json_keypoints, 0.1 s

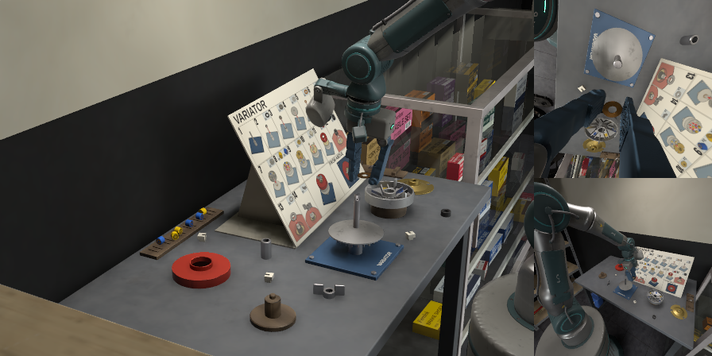R 473 6 152, 15 -11 -98, 94 32 11, 28. Base. Camera -420 1112 719, 67 -64 -38, -70 -72 -1
{"arm": {"points": [454.6, 19.2, 269.6, 450.5, -1.8, 149.1, 495.8, 13.7, 154.4]}, "base": [0.0, 0.0, 0.000]}

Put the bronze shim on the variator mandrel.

{"arm": {"points": [434.4, 61.3, 273.8, 434.5, 43.2, 153.7, 470.0, 55.4, 157.8]}, "base": [-0.2, 0.0, 0.000]}
